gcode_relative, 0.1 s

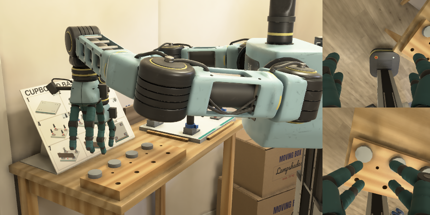R 537 -107 88, -2 0 -100, -18 -98 0, 40, tips 18 -28 131, 19 28 131, -19 29 131, -19 -28 131. L 514 123 207, 0 0 -100, 0 -100 0, 112, tips 19 66 131, 19 -66 131, -19 -66 131, -19 66 131. Base. Camera 287 961 512, 6 -96 -27, -100 -6 0

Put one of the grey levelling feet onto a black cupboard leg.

T1 G91 G1 X2.9 Y5.2 Z-10.8 A0.0 B0.0 C0.2 S40.2
T2 G91 G1 X0.0 Y0.5 Z0.0
